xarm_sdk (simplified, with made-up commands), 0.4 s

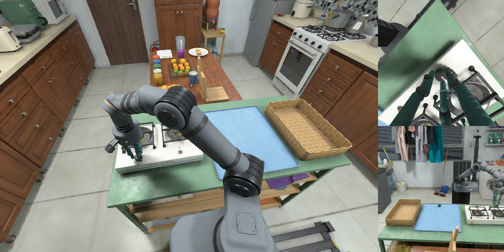R 458 319 96, 0 0 -100, 1 100 0, 34. Base. Head -10 47. Camera 17 154 730, 67 -12 -73, -17 -98 0
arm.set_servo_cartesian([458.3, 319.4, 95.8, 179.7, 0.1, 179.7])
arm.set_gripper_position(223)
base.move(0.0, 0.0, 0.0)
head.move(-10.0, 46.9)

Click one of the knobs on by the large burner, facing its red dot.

arm.set_servo_cartesian([458.2, 319.4, 81.1, 180.0, 0.0, 179.7])
arm.set_gripper_position(160)
base.move(0.0, 0.1, 0.0)
